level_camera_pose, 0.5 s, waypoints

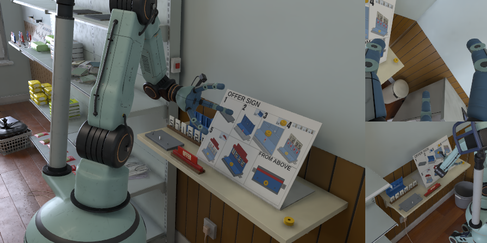R 122 374 1005, 79 11 -60, -53 -35 -77, 142, tips 0 -82 147, 71 41 147, -71 41 147. Base. Camera 1527, 1 38 92, 100 -3 0
R531593501579511440447465423142t500500500i500500500m500500500 B500500500

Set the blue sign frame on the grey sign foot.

R530593501 B511487500
